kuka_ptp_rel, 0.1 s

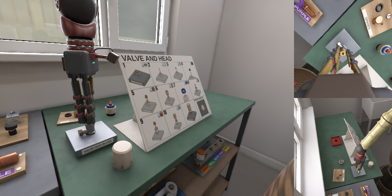R joints 21 23 34 91 0 32 -48, 553 -202 869, 0 0 -100, 46 -89 0, 23. Torso joints 249. Base. Camera 241 48 1046, 42 -85 -31, -89 -45 4

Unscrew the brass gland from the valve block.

GRIP(32.9)
